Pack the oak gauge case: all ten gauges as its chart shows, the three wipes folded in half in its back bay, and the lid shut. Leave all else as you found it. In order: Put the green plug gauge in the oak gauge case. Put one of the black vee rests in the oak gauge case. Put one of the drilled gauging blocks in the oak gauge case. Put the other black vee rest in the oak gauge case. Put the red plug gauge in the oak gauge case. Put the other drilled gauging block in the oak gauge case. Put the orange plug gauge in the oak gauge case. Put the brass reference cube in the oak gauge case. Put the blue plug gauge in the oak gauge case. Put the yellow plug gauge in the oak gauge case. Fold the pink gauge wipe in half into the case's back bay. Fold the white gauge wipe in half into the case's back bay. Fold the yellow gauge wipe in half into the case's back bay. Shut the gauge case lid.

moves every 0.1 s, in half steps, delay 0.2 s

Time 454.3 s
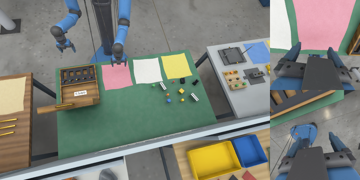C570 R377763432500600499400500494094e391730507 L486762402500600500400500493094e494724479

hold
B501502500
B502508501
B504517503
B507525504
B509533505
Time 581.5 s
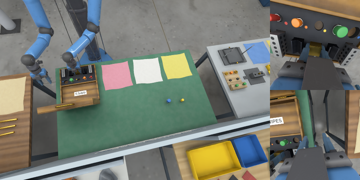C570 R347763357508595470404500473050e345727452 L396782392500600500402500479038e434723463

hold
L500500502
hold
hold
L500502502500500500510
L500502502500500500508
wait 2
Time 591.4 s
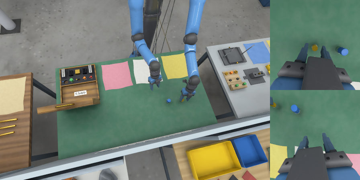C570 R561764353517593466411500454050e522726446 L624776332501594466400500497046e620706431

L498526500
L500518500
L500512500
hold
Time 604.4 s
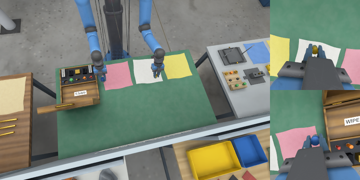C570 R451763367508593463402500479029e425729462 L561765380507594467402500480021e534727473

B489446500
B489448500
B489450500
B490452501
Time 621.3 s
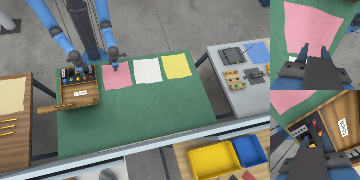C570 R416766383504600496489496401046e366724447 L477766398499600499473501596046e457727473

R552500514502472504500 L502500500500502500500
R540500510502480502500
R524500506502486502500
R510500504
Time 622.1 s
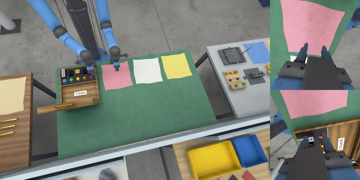C570 R432766388499600500519500402049e376719443 L481766399500600500480500598049e458727472

hold
R502500498
hold
hold
hold
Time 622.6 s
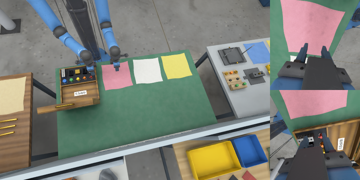C570 R432766387499600500519500402049e376719443 L481766399500600500480500598049e458727472

B501504500
B505516500
L504500500 B509531501
B512542502
B513544502
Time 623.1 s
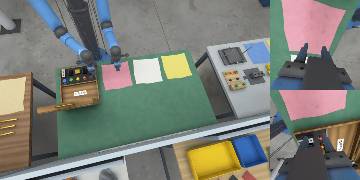C570 R435766387500600500519500402049e379719443 L483765398501600500480500598049e460727472

B512537501
B507523501
hold
hold
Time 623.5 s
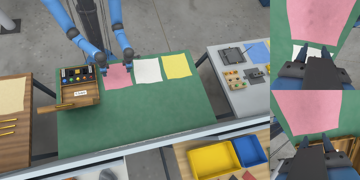C570 R458767385498600500520500402049e398719441 L507767397499600500479500598049e479727471

hold
hold
hold
hold
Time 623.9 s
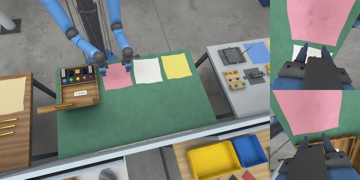C570 R454766386500600500520500402049e399719441 L502765397501600500480500598049e481727470

hold
hold
hold
hold
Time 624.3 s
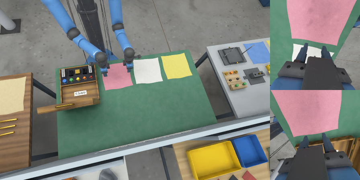C570 R457767385499600500520500402049e400719441 L506767397499600500479500598049e481727471

R498512502 L498510500 B500500500
R502528500500498500500 L502528500
R502548502 L502552502500498500500
R498564502500496498500 L498566500
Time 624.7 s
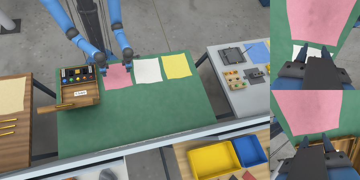C570 R455768386500600500520500402049e399719441 L504768397500600500479500598049e481727471

R494568502 L494566502500498500500
R494560502 L494558502
R496548502 L496548500
R500538502 L500538500
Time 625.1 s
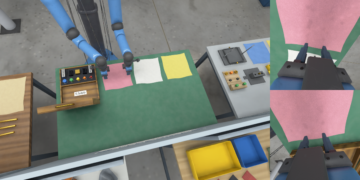C570 R456782386500600500522500402049e398720442 L504782397500600501478499598049e480728473

R502526500 L502528500
R502518500 L502520500
R500512500 L500510500
R500512500500500500497 L500510502
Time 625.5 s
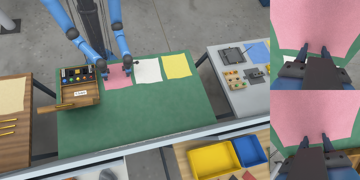C570 R455790386500600500522500402049e399720441 L504789397500600500478500598049e480728473

R500512500500500500496
R500512500500500500508
hold
hold
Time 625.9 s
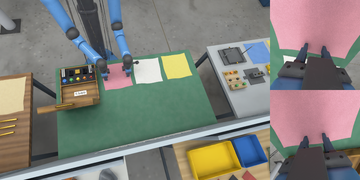C570 R455790386500600500522500402048e399719441 L504789397500600500478500598049e480727473

hold
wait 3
R500512500500500500490 L500510502500500500490
R500512500500500500490 L500510502500500500490
R500512500500500498490 L500510502502500502490
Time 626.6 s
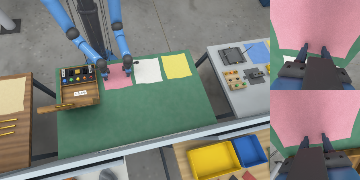C570 R455790386500600500522500402046e399719441 L504789397500600500478501598049e480728473

L500510498500500502490
R500512498500500500490 L502510498500500500490
R500512498500500500490 L502510500500500500490
R500512498500500500490 L502510498500500500490
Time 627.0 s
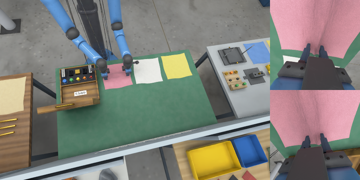C570 R455790386500600500522500402031e399719441 L504789397500600500478500598030e480728473

R500512498500500500490 L502510498502500500490
R500512496500500500490 L502510496500500500490
R500512496500500500490 L502510496500500500492
R500512496500500500493 L502510496500500500494
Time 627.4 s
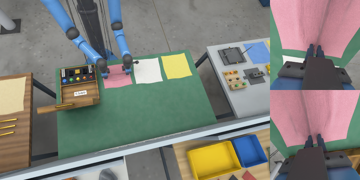C570 R455790386500600500522500402014e399719441 L504789398501600500478500598012e480728473

R500512496500500500495
hold
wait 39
R498504498 L502502496
R498494498498500498500 L502492496498500502500
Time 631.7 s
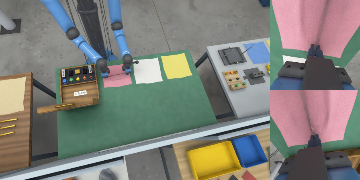C570 R455790386500600500522500402003e399719441 L504789398501600500478500598008e480728473

R498474496496500498500 L502474498496500500500
R498456498494500500500 L500456500494500498500
R498446502494502500500 L498446502494502500495
R498444504494502498500 L500444502494502500500
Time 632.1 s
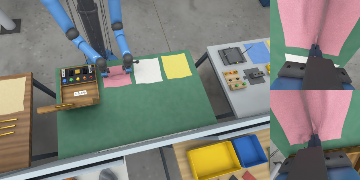C570 R455787386501600499522499402003e398720442 L504787397500600499478501598003e480728474

R500446502492500498500 L502446500492500498500
R500446498488500498500 L502446498488500498500
R500446496484502496500 L502446494484500498500
R500446494480500496500 L502446492480500496500
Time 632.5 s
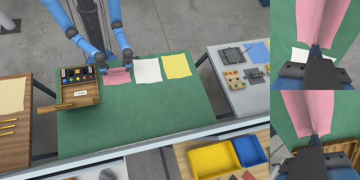C570 R455774386503600492522492403003e396722445 L504773397501600492479508597003e479728476

R502448490478500496500 L504448488478500494500
R502452484476500496500 L504452480476500494500
R506460470476500496500 L506458468476500496500
R509464458478500496500 L511464458478500496500
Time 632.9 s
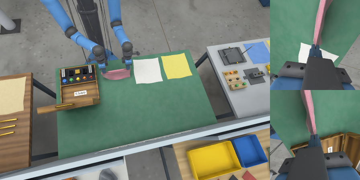C570 R456762384506597477520476405003e394723449 L505761394505597477480524595003e478729480

R511468452478500496500 L513470452478500496500
R511472454478500496500 L511474454478500496500
R506480466484500498500 L508478466484498496500
R502486480490500498500 L504484480490498496500
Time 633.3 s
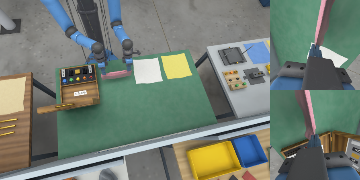C570 R458754375509591460519459411003e394723449 L507754385507592461481540590003e479729479

R500492490 L502492492494500498500
L500498498
hold
hold
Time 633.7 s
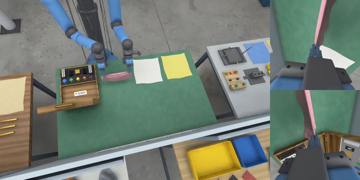C570 R458751371511588455519453414003e395723448 L507751381509589454481546586003e479729478

hold
hold
hold
hold
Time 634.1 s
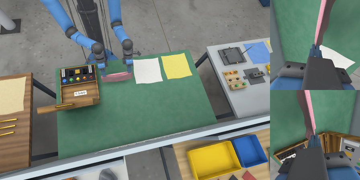C570 R458751371511589455519453414003e395723448 L507751381509589454481546586003e479729478

hold
hold
hold
hold
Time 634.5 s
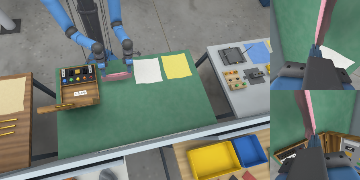C570 R458751371511589455519453414003e395723448 L507751381509589455481546586003e479729478

hold
hold
hold
hold
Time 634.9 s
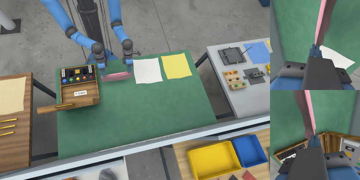C570 R458751371511589455519453414003e395723448 L507751381509589455481546586003e479729478

hold
hold
R492500494 L492498494
R480498486 L482498484
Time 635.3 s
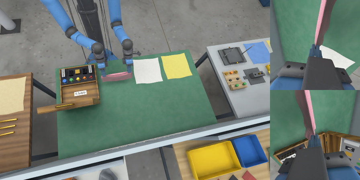C570 R458751371511589455519453414003e395723448 L507751381509589455481546586003e479729478

R464496472 L466498472
R453496459498502500500 L453496459
R445496453 L447494453
R443496451500500502500 L445494453
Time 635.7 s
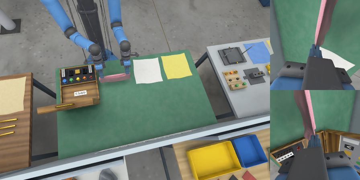C570 R453751366511588454519453414003e393723447 L502751377509589455481546587003e479728476

R443494451 L445494453498500498500
R443494455 L443494453
R441496459 L441496457
R437498461 L439496461
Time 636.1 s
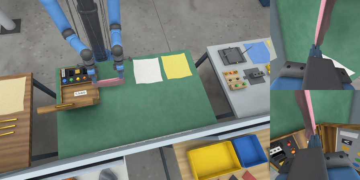C570 R441750356510588454519453414003e390723444 L490750366510588454481547586003e477727468

R434498465 L434498467
R432498469 L432500469
R430500471 L432500471
R430500473 L432500471
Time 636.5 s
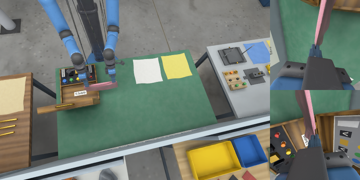C570 R429750348510588454519453414003e385723441 L478749359510588454481547586003e474724461

R432500471 L432500471
R432500471 L432498471
R430500471 L432500471
R430500471 L432500471
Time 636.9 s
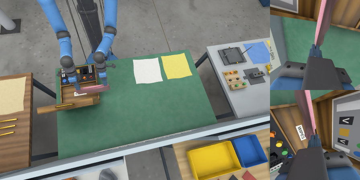C570 R412750341510588454519453414003e381723439 L461750351510588454481547586003e468721454

R432500471 L432500473
R434500473 L434500473
R442502473 L442504473
R452506475 L452506475
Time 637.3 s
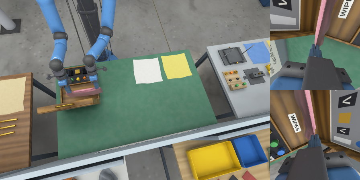C570 R396750335510588454519453414003e376723436 L445750345510588454481547586003e462717447

R466514478 L466512478
R478518480 L478518480
R484518482 L486520482
R488516484 L490518484
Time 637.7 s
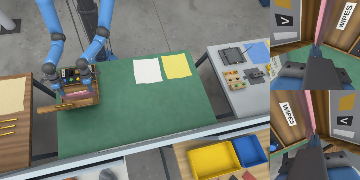C570 R387753329510588454519453414003e373722433 L436752339510588454481547586003e457712441

R490512488 L492512488
R494508494 L494508494
R496504498
hold
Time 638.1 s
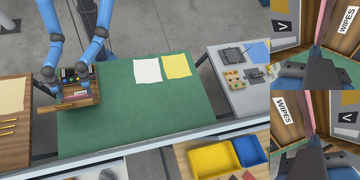C570 R384756326510588454519453414003e372721431 L434756336510588454481547586003e455709438

hold
hold
hold
hold
hold
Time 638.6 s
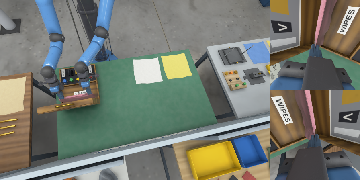C570 R384756326510588454519453414003e372720431 L433756336510588454481547586003e455709438

R500502500 L500504500
R500508500 L500508500
R500514500500502500500 L500514502
R500520502 L500520504500502500500
R500522506 L500522508
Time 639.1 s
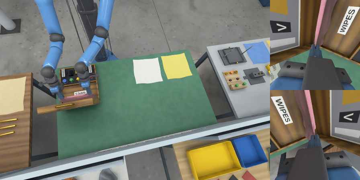C570 R384757326510588454519453414003e372720431 L433757336510588454481547586003e455709438

R498520512 L498520512
R496518518 L496520518
R496518520 L496518520
R496518522 L496516520
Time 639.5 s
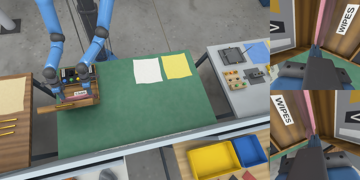C570 R384762327510588454518453413003e372721433 L433762337510588454482547587003e455710439

R496516522 L496516522
R496516520 L496518522
R496518520 L498518520
R496518520 L498518520
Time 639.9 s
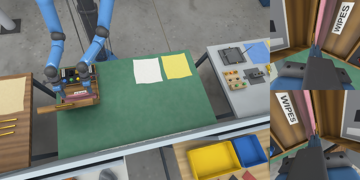C570 R383766331510588454518453414003e371723437 L432766342510588454482547587003e455713443

R496518520 L496518520
R496516520 L496518520
R496518520 L496518520
R496518520 L496518520
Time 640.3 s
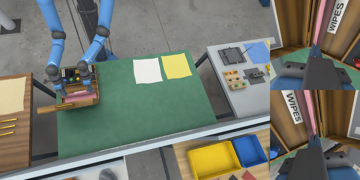C570 R382770336510588454518453414003e371725442 L431770346510588454482547587003e456716447

R496518520 L496518520
R496518520 L496518520
R496518520 L498518520
R496520520 L498520520
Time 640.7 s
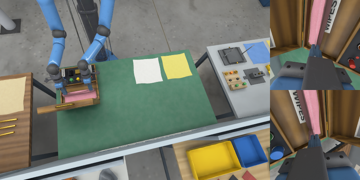C570 R381774340510588454518453413003e370727447 L430774350510588454482547587003e456718450

R496520518 L496520518
R496520518 L496520518
R496522518 L496520518
R496520516 L498520516
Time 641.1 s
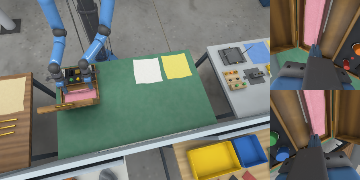C570 R381778344510588454518453414003e370728451 L429778355510588454482547586003e457720454

R496518514 L498518514
R498514510 L498514512
R498508506 L498510508
R498504504
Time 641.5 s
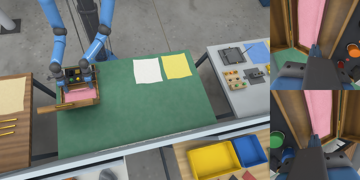C570 R380783348510588454518453413003e370728455 L429783358510588454482547586003e457721456

hold
hold
hold
L500500502
R500500502 L500500504
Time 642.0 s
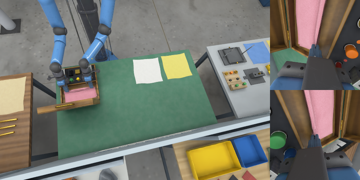C570 R379784349510588454518453414003e370729455 L428784359510588454482547587003e457721457

R498500506 L500500506
R498500508 L500500508
R498500508 L500500510
R498500508500498502500 L500500508498498500500
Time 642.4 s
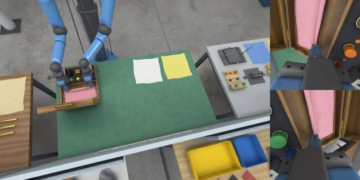C570 R379784350510588454518453414003e369729456 L428784360510588454482547586003e458721458

R498500506 L500500506
R498500502500500500513 L500502504500500500513
hold
hold
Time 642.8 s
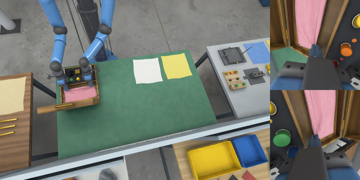C570 R379784351509588454519453414003e369729458 L428784361510588454481547586003e458722459

hold
hold
hold
hold
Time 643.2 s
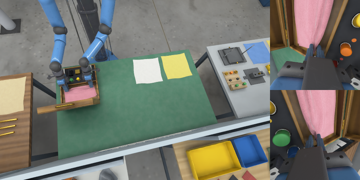C570 R379784351510588454519453414016e369729458 L428784362510588454481547586016e458722459

hold
R500500502
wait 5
L500498502
R500496502 L500496504
R500492504 L500494504
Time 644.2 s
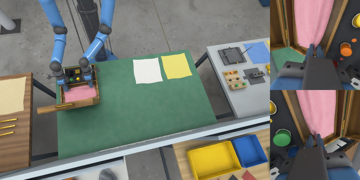C570 R379784351510588454519453414016e369729458 L428784362510588454481547586016e458722459

R498488508 L498488508
R498484514 L496482512
R498480516 L496480514
R498480514 L498480514
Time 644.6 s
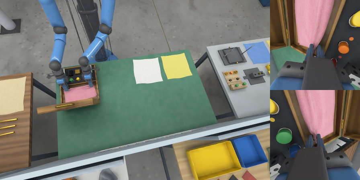C570 R378783352510588454519453414016e369729459 L428782363510588454481547586016e458723461

R498480514 L498480514
R498480514 L496478514
R496478514 L496478514
R496476514 L498476514502500500500
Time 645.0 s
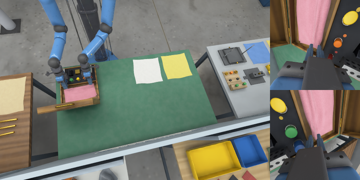C570 R378778356510588454519453414016e369729462 L427778366510588454481547586016e459724463

R498470516504500500500 L498470514506500500500
R498464516508500500500 L496464514508500502500
R496460516510500502500 L496458514510500502500
R496460514512500502500 L498458514512500502500
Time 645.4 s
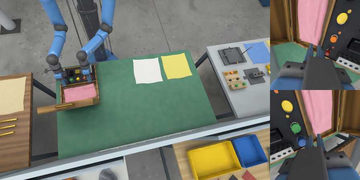C570 R377773359510589455519454413016e369730464 L427773369509589455481546587016e459724465

R498468510510500502500 L498468510510500502500
R500478506506500502500 L498480506506498500500
hold
L500498502502500500500
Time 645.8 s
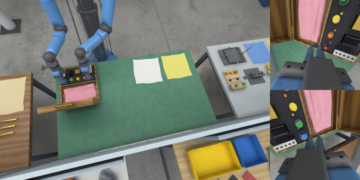C570 R376764362508592463519462410016e369729461 L426764372508592463481538590016e459724463

hold
hold
R512500504502500500500 L512500504
R528500510504500500505 L528500508504500502505
